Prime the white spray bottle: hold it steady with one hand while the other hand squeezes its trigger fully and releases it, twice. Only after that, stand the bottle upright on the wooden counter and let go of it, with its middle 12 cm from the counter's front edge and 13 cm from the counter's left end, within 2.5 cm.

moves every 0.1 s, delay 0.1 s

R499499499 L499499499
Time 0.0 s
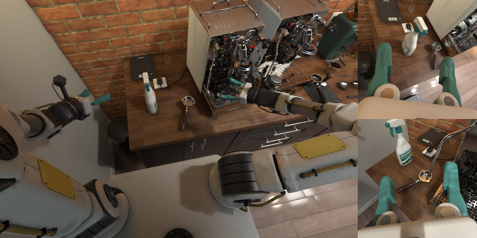C560 R547643371420530552548482586072e598576285 L429622345531545584595487472072e446540261

R495499499500499499500 L502505501500499500500
R488499499499497498500 L506514506500497501500
R479499500498493496500 L511526512500495501500
R471499501497491495500 L515536517500493502500
R464499501496489494500 L518543519500491502500
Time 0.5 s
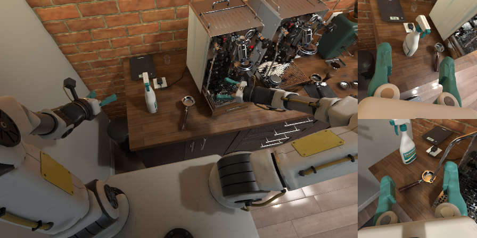C560 R541643372418534546542482589072e596574289 L433629350526545585596488477072e444541266

R460499500495488493500 L519546520500490502500
R459499500495487492500 L520547520500490503500
R459498499495487492500 L521548519500490503500e510531557
R459498499496487493500 L521547519500490503500e529535556
R460498499496487493500 L521546519500490503500e541539550
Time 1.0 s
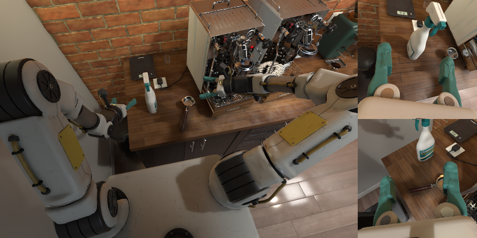C560 R521642371416548524519486597072e587567301 L443654361510546588599491493072e440552292

R460498500495487493500 L521547519499490503500e547543542
R460498500495487493500 L521547519499490503500e552546533
R460498499496487493500 L520546519500490503500e555548523
R460498499496487492500 L521546519500490503500e556551514
R462498499496488493500 L520545519500490503500e555552505
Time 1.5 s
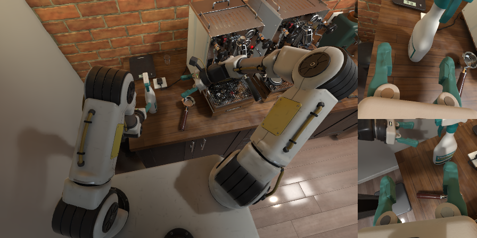C560 R500642371420560499494493600072e572563314 L453679372494548588599496509072e463574312

R465498499497490494500 L520543518500490503500e551552498
R472499499497492495500 L517536514500492503500e541545493
R480498499498494496500 L514526510500494502500e530535491
R488498498499496497500 L508515505500496501500e518522493
L503505501
